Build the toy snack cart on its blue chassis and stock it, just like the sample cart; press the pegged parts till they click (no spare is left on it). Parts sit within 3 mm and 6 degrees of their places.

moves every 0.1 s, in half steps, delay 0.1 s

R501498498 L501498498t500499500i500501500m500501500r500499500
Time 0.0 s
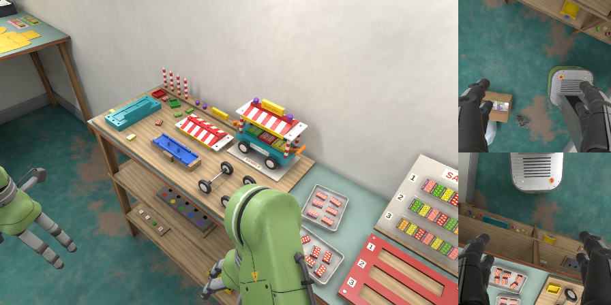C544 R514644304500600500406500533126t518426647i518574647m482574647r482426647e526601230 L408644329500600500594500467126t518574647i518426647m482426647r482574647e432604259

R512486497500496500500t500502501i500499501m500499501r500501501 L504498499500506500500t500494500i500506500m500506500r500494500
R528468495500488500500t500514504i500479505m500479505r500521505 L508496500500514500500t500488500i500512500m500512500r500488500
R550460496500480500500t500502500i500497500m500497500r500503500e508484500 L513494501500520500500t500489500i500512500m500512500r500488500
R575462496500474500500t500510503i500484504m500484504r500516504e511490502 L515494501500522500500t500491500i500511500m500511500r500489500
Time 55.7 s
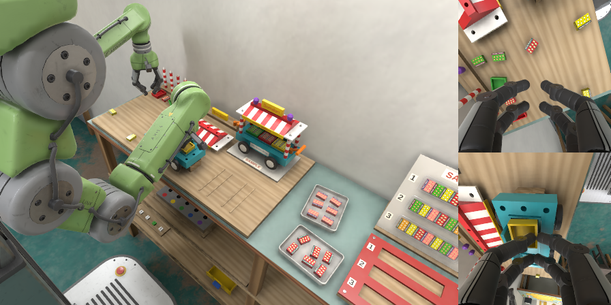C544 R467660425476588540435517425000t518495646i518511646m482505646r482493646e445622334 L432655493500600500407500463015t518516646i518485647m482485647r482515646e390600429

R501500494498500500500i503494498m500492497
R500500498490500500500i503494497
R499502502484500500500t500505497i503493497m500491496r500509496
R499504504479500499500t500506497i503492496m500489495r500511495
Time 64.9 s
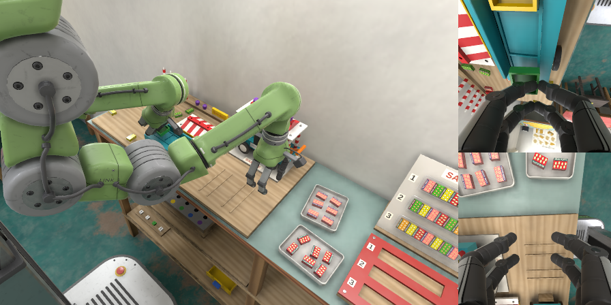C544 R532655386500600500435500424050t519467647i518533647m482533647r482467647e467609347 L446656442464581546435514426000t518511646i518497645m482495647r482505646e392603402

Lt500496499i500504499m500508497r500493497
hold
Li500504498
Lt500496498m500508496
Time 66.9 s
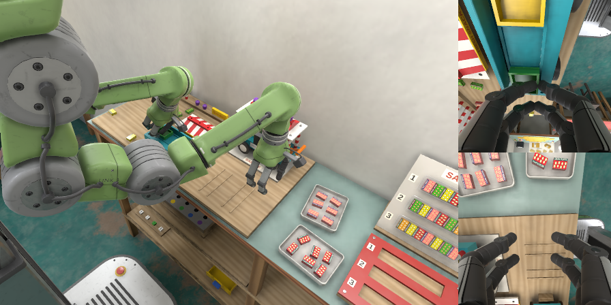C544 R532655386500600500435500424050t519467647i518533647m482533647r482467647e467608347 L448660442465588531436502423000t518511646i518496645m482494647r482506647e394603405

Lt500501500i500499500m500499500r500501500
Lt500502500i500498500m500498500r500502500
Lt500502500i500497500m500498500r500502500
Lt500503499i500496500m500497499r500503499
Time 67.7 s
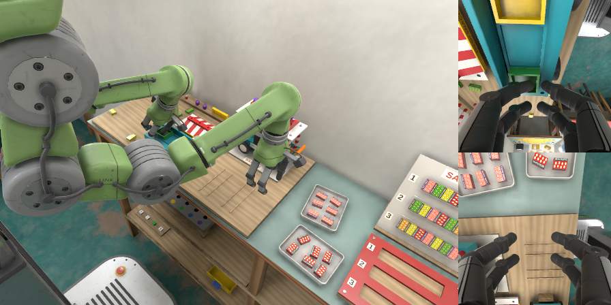C544 R532655386500600500435500424050t519467647i518533647m482533647r482467647e467608347 L447661442465589530436501423012t518517646i518489645m482487646r482513646e395603405

Li500491502r500501500
hold
Li500495503
hold
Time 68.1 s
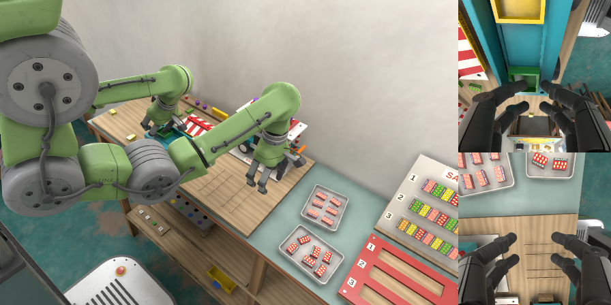C544 R532655386500600500435500424050t519467647i518533647m482533647r482467647e467608347 L447660442465589530436501423017t518516647i518482646m482484646r482515647e395603405

hold
Li500497502
Li500498502
hold
L498494499498498499500t500505499i500493501m500495500r500506500
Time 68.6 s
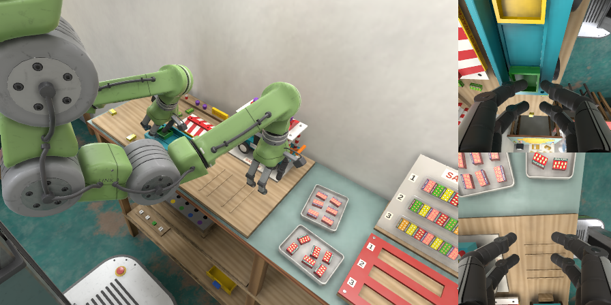C544 R532655386500600500435500424050t519467647i518533647m482533647r482467647e467608347 L448660442465589530436501423018t518516647i518482647m482484646r482516647e395603405

L498476499497496497500t500506500i500491501m500494500
L488468509496494491500i500494499
L471478525490492482500t500503500i500500499r500503500
L451494545486492477500i500503499
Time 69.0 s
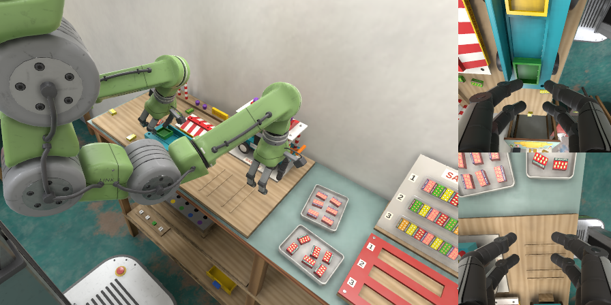C544 R532655386500600500435500424050t519467647i518533647m482533647r482467647e467608347 L446656444469591526439502421030t518521647i518475648m482479646r482521647e393601405

L432508561484496477500i500503499m500499500
L421518572485500479500
R498498500 L419522575485502481500
L419522575485502481500
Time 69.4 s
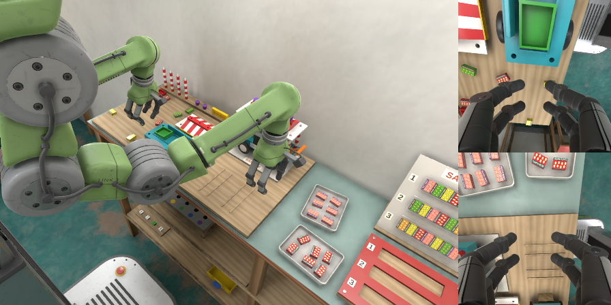C544 R532655386500600500435500424050t519467647i518533647m482533647r482467647e467608347 L435658455483597515441502419028t518522647i518478647m482478646r482522647e381605405

L421522572485502481500
L420524568485506481500
L415526566485510481500
L412528562483514479500
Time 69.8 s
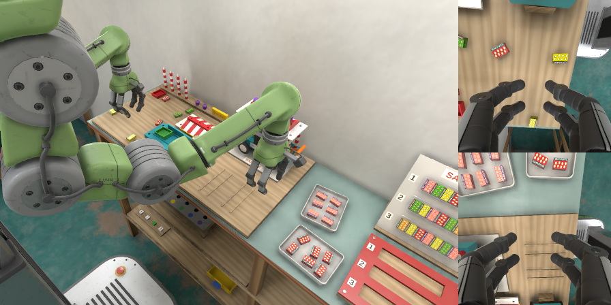C544 R532655386500600500435500424050t519467647i518533647m482533647r482467647e467608347 L418663471498600502439500420028t518522647i518478647m482478646r482522647e376608407

L415530559483516479500
L424526551488516482500
L439520539491512488500
L460512524494508493500
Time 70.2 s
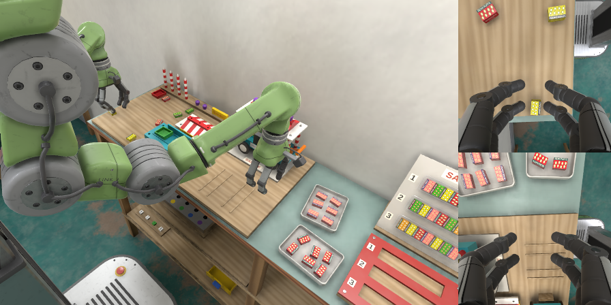C544 R532655386500600500435500424050t519467647i518533647m482533647r482467647e467608347 L399670485513598487430500428028t518522647i518478647m482478646r482522647e375610417

L483504508
hold
L500498498
hold
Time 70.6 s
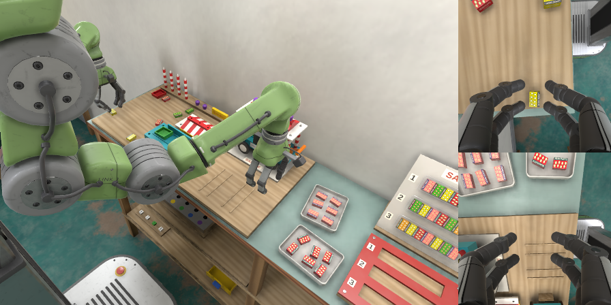C544 R532655386500600500435500424050t519467647i518533647m482533647r482467647e467608347 L396671488515598485429500430028t518522647i518478647m482478646r482522647e374610421

L500500498500500500500
L500506498
L500520498
L500526498
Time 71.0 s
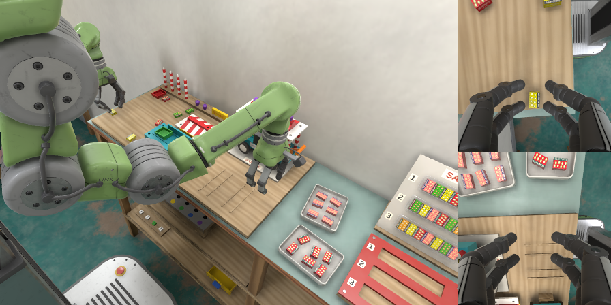C544 R532655386500600500435500424050t519467647i518533647m482533647r482467647e467608347 L396672488515598485428500430028t518522647i518478647m482478646r482522647e374610421

L500526498
L500520498
hold
hold
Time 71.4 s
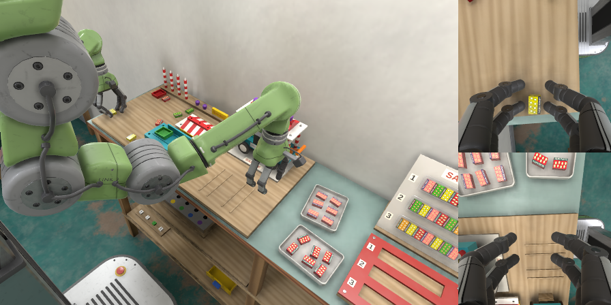C544 R532655386500600500435500424050t519467647i518533647m482533647r482467647e467608347 L396677488515598485428500430028t518522647i518478647m482478646r482522647e374612421

Lt500497500i500503500m500502500r500497500
Lt500495500i500505500m500505500r500495500
Lt500495500r500495500
Lt500495500i500505500m500505500r500495500
Lt500495500i500505500m500505500r500495500
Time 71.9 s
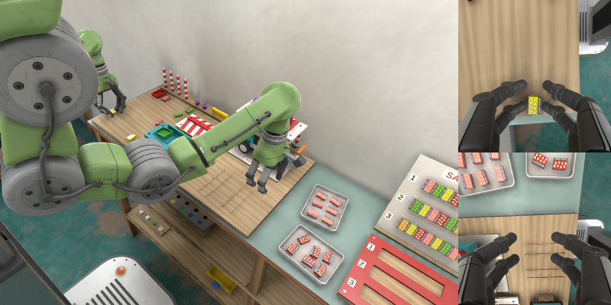C544 R532655386500600500435500424050t519467647i518533647m482533647r482467647e467608347 L396677488515598485429500430022t518519647i518481647m482481646r482519647e374612421

Lt500495500i500505500m500505500r500495500
Lt500495500i500505500m500499500r500500499
Lt500495500i500505500m500499499r500500499
Lt500495500i500505500
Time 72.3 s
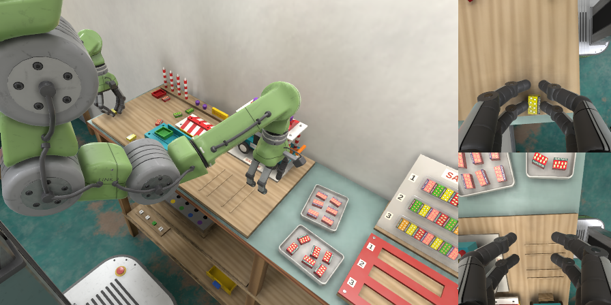C544 R532655386500600500435500424050t519467647i518533647m482533647r482467647e467608347 L396677488515598485429500430009t518512647i518487647m482483647r482516647e374612421

Lt500495500i500505500
Lt500495500i500505500
L500498498t500499500i500501500r500499500
Lt500497498i500505497m500506498r500494498
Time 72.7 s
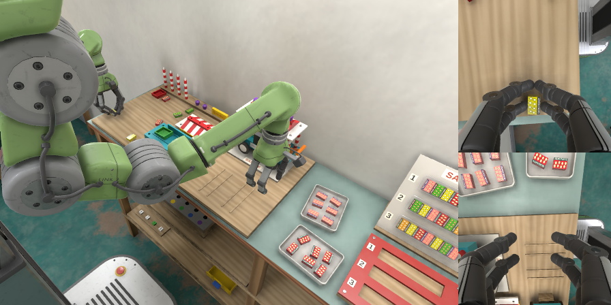C544 R532655386500600500435500424050t519467647i518533647m482533647r482467647e467608347 L396677488515598485429500430000t518507647i518492647m482482646r482517647e374612421

Lt500495497i500509495m500510497r500490497
Lt500494497
Lt500498499i500503499m500504499r500496499
Li500503499
hold
Lt500499499
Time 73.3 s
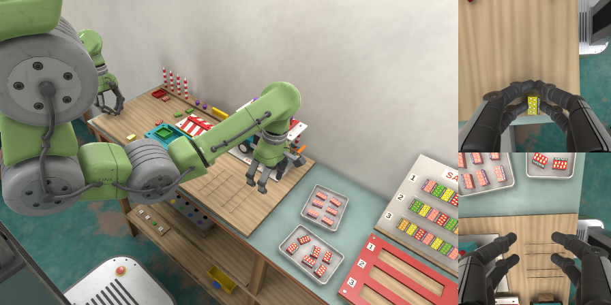C544 R532655386500600500435500424050t519467647i518533647m482533647r482467647e467608347 L396677488515598485429500430000t518506646i518493646m482483646r482516646e374612421

L501496498500502500500
L510474489500510500500
L522452478500520500500t500498499
L543444463500532500500
L561448446500540500500
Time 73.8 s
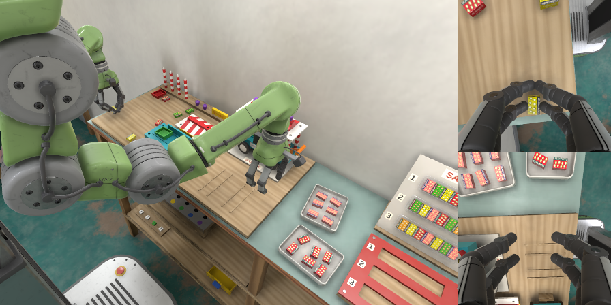C544 R532655386500600500435500424050t519467647i518533647m482533647r482467647e467608347 L399672485514598484423500436000t518507646i518493646m482483646r482516646e375610419

L572456438498544500500
L577464434498544500500
L579470434498544500500
L579474434498544499500
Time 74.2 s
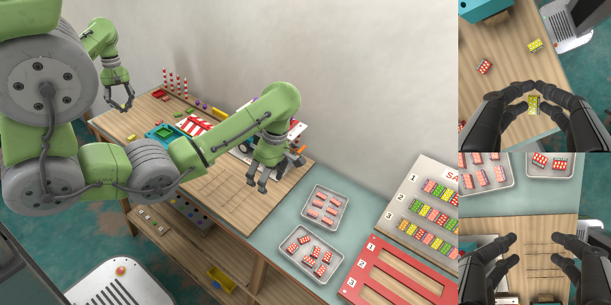C544 R532655386500600500435500424050t519467647i518533647m482533647r482467647e467608347 L413662473507598481407500463000t518507646i518493646m482483646r482516646e377606414

L578476432498544499500
L580478432498544499500
L580480432500544498500
L580484432500544498500
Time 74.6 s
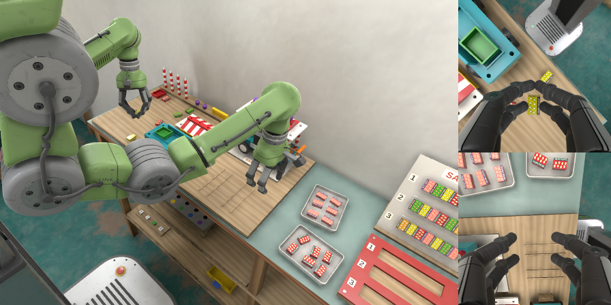C544 R532655386500600500435500424050t519467647i518533647m482533647r482467647e467608347 L430657458500598480400499495000t518507646i518493646m482483646r482516646e381603411

L580486432498544499500
L580486430498544499500
L580490430498544499500
L580494432498544499500
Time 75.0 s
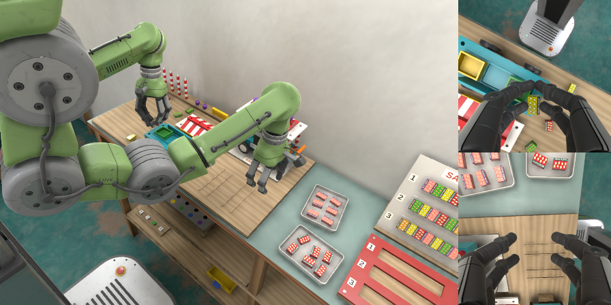C544 R532655386500600500435500424050t519467647i518533647m482533647r482467647e467608347 L447654443494598480404499528000t518507646i518493646m482483646r482516646e388600411

L577498434500542498500
L572504438500538498500
L552518453500530498500
L532526470500520498500
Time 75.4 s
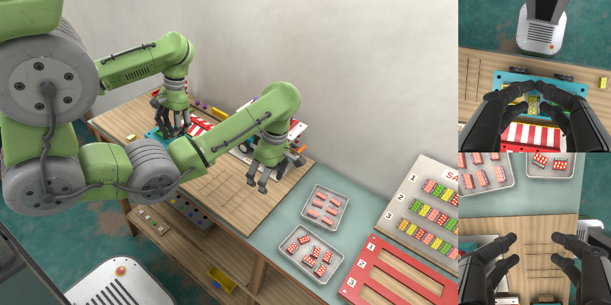C544 R532655386500600500435500424050t519467647i518533647m482533647r482467647e467608347 L464654428488598483417499556000t518507646i518493646m482483646r482516646e400599411

L513518487500510498500
hold
hold
hold
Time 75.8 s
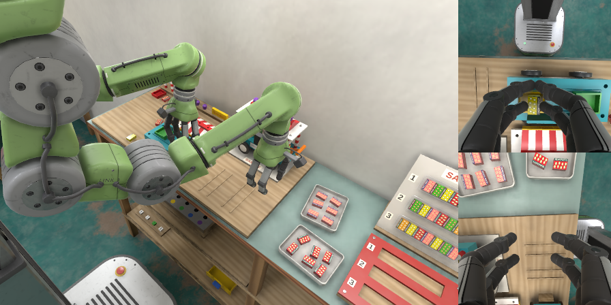C544 R532655386500600500435500424050t519467647i518533647m482533647r482467647e467608347 L468658424486598484423500564000t518507646i518493646m482483646r482516646e403600410

hold
hold
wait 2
L496500501
L495504503
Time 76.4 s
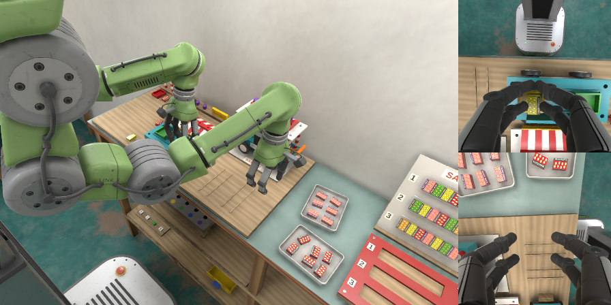C544 R532655386500600500435500424050t519467647i518533647m482533647r482467647e467608347 L468658424487598484423500564000t518507646i518493646m482483646r482516646e403601410

L495508503
L494508501
L496508501
hold
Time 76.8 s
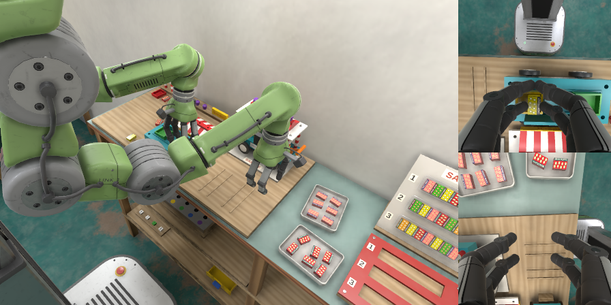C544 R532655386500600500435500424050t519467647i518533647m482533647r482467647e467608347 L468659425487598484423500564000t518507646i518493646m482483646r482516646e403601410

L496502501
L494502501
Lm500504499
Lt500501500i500499499m500503499r500499499
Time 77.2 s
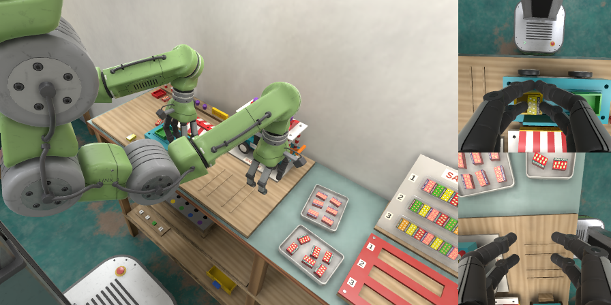C544 R532655386500600500435500424050t519467647i518533647m482533647r482467647e467608347 L467660425487598484423500564000t518507646i518493646m482483646r482515646e403602410

Lt500508500i500492500m500500499r500502500
Lt500513501i500487501m500498500r500505501
Lm500498500r500505501
Lm500498501
